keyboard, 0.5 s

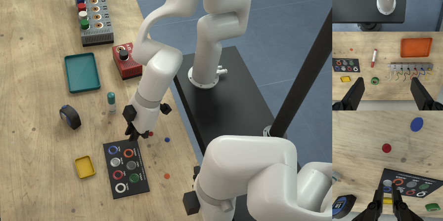R -45 1033 644, -28 95 -16, 50 0 -86, 17. L 130 814 300, 0 100 0, 28 0 -96, 89. Camera 1948, 5 82 58, 100 -6 0

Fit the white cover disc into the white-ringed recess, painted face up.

R> a17 f2 s106 x3
